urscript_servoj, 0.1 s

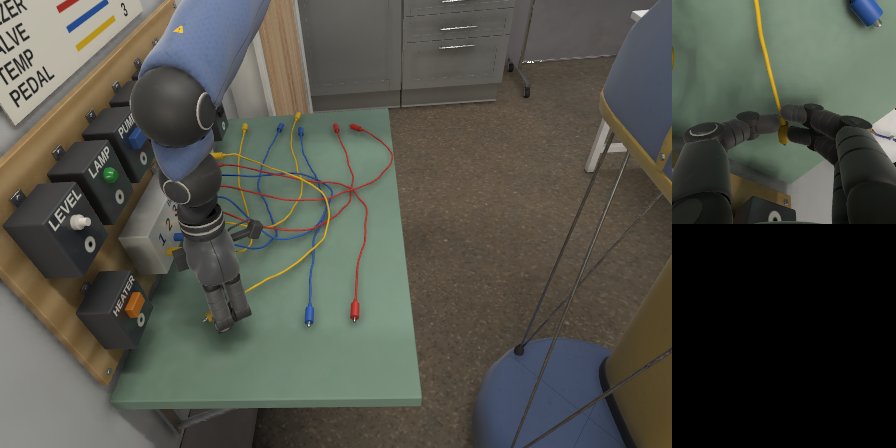R joints 94 10 -115 88 -61 0 46, 792 98 833, 9 6 -99, -56 83 1, 3, tips 0 -16 158, 15 5 159, -15 15 160. Torso joints 730. Base. Camera 534 523 1410, 10 -73 -67, -99 -4 -9
servoj([1.6462, 0.1667, -2.0045, 1.5444, -1.0730, 0.0069, 0.7945])
rq_move(250)
set_thumb([0.000, -0.016, 0.158])
set_index([0.015, 0.005, 0.159])
set_middle([-0.015, 0.015, 0.160])
set_torso([0.730])
set_base([0.000, 0.000, 0.0000])

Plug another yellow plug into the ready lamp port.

servoj([1.6511, 0.1679, -2.0010, 1.5476, -1.0771, 0.0100, 0.7962])
rq_move(255)
set_thumb([0.000, -0.006, 0.153])
set_index([0.015, -0.002, 0.155])
set_middle([-0.015, 0.004, 0.156])
